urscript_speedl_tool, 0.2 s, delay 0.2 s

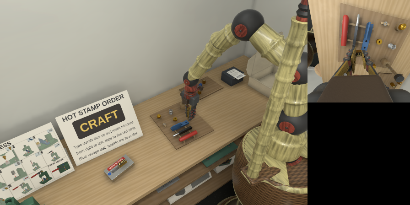R 121 1001 995, -2 100 4, -66 -4 75, 19. Base. Camera 1113, -6 66 75, 100 9 0

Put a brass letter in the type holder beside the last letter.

speedl(in_tool([0.264, -0.014, 0.001, -0.01, 0.00, -0.04]), a=5)
rq_move(255)
set_base([0.000, 0.000, 0.00])
